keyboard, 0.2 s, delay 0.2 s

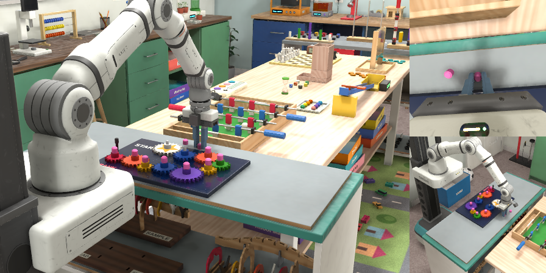R -15 610 1629, 0 100 0, 87 0 -49, 17. Base. Camera 637, 0 34 94, 100 0 0

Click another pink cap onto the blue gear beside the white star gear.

> a1 r18 s4 x17
